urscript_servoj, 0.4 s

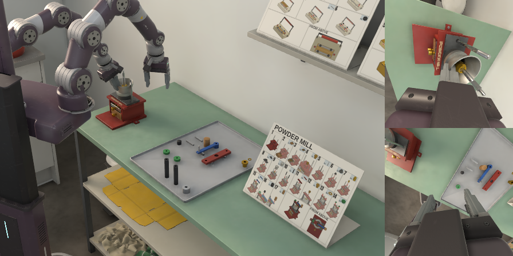R joints 17 24 22 97 8 31 -39, 469 -300 1143, 13 3 -99, 26 -96 0, 73. L joints -20 67 0 78 7 15 79, 590 -17 1009, 31 -15 -94, 85 -39 35, 4. Torso joints 908. Base. Camera -1452 -1379 2276, 77 37 -52, 43 -90 0
servoj([0.3015, 0.4250, 0.3795, 1.6860, 0.1352, 0.5424, -0.6797]) # right
rq_move(58) # right
servoj([-0.3572, 1.1672, 0.0047, 1.3628, 0.1263, 0.2536, 1.3780]) # left
rq_move(244) # left
set_torso([0.908])
set_base([0.000, 0.000, 0.0000])

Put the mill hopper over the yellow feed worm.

servoj([0.3012, 0.4261, 0.3792, 1.6849, 0.1349, 0.5429, -0.6791]) # right
servoj([-0.3570, 1.1685, 0.0060, 1.3633, 0.1250, 0.2515, 1.3782]) # left
rq_move(197) # left
set_base([0.000, 0.000, -0.0002])
